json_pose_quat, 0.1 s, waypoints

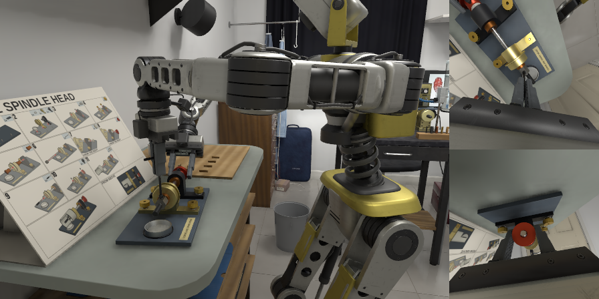R 452 -99 924, 17 74 -65, -98 21 -2, 43. L 494 92 1003, 0 1 -100, -49 87 0, 4. Base. Camera 434 789 1229, -12 -96 -26, -99 13 -2
{"right": {"position": [0.452, -0.099, 0.924], "rotation": [0.329, -0.575, 0.704, 0.254], "gripper": 0.043}, "left": {"position": [0.494, 0.092, 1.003], "rotation": [0.002, -0.252, 0.968, 0.003], "gripper": 0.004}, "base": [0.000, 0.000, 0.000]}

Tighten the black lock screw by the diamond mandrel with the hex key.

{"right": {"position": [0.452, -0.100, 0.924], "rotation": [0.329, -0.576, 0.703, 0.256], "gripper": 0.033}, "left": {"position": [0.493, 0.093, 1.002], "rotation": [-0.001, 0.007, 1.000, 0.000], "gripper": 0.000}}
